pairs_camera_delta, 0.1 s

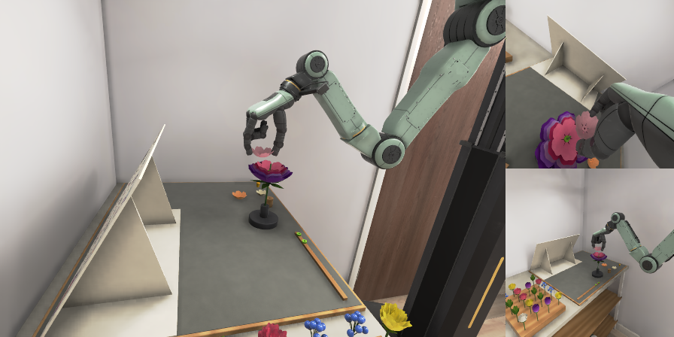R 27 -53 686, -9 95 31, -96 0 -27, 34, tips 19 19 149, 19 92 150, 8 53 83, -13 49 74. Base. Camera 391, 9 -95 -31

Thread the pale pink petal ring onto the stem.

position x=+9 y=+4 z=-3 grip=-15 thumb thumb_x=+0 thumb_y=+4 thumb_z=+0 index index_x=+0 index_y=-4 index_z=+0 middle middle_x=+0 middle_y=+0 middle_z=+0 ring ring_x=+0 ring_y=+0 ring_z=+0 | base forward=+0 left=+0 turn_left=+0.0
